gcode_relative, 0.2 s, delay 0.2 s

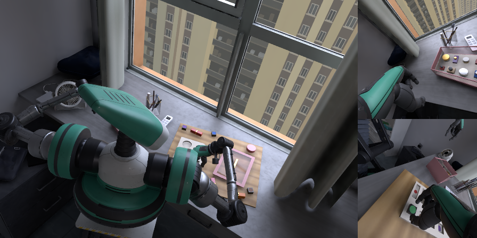R 384 -261 851, 0 1 -100, 14 99 1, 18, tips 15 24 124, 15 71 126, 6 43 74, -10 41 65, -22 39 60. L 453 282 1029, 0 -1 -100, -99 -17 0, 23, tips 15 -21 124, 15 -73 126, 7 -44 74, -10 -40 66, -22 -39 60. Base. Camera -625 -201 2046, 74 5 -67, 18 -98 13

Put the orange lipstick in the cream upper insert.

T1 G91 G1 X-10.2 Y-22.0 Z5.4 A-0.4 B-0.2 C-7.7 S18.2
T2 G91 G1 X0.0 Y0.0 Z0.0 A0.0 B0.0 C0.0 S23.6
